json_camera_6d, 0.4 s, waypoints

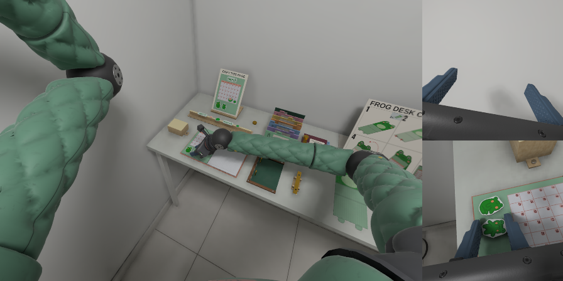R -80 51 934, -60 27 75, 46 -65 60, 37. L -456 -346 -23, -85 -52 4, 14 -15 98, 110. Base. Head -12 47. Camera 749, 0 -67 -74
{"right": {"position": [-0.080, 0.051, 0.934], "rotation": [-0.658, -0.705, -0.265, 0.458, -0.654, 0.602], "gripper": 0.037}, "left": {"position": [-0.456, -0.346, -0.023], "rotation": [0.505, -0.838, -0.206, 0.144, -0.154, 0.978], "gripper": 0.110}, "base": [0.000, 0.000, 0.000], "head": [-0.212, 0.822]}

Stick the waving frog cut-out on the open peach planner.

{"right": {"position": [-0.080, 0.051, 0.934], "rotation": [-0.660, -0.705, -0.260, 0.458, -0.652, 0.605], "gripper": 0.052}, "left": {"position": [-0.456, -0.346, -0.023], "rotation": [0.501, -0.841, -0.204, 0.145, -0.151, 0.978], "gripper": 0.110}, "base": [0.000, 0.000, 0.000], "head": [-0.211, 0.821]}
